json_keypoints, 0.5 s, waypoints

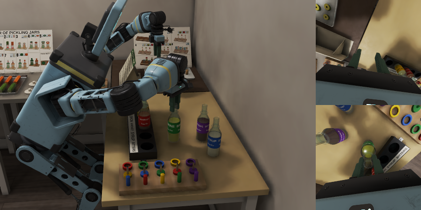R 532 -179 194, -1 0 -100, -62 -78 0, 25. L 450 339 260, 0 -1 -100, 34 -94 1, 42. Base. Camera 466 -1449 861, -1 89 -46, 100 1 1
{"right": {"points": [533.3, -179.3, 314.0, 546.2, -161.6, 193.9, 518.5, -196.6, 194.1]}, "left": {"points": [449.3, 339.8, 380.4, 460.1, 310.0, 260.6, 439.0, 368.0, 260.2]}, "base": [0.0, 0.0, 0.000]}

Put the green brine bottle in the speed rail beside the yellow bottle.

{"right": {"points": [466.3, -1.0, 345.3, 471.7, 6.9, 225.2, 459.3, -8.9, 225.3]}, "left": {"points": [449.3, 340.2, 380.1, 460.1, 310.3, 260.4, 439.0, 368.3, 259.9]}, "base": [0.0, -0.1, 0.000]}
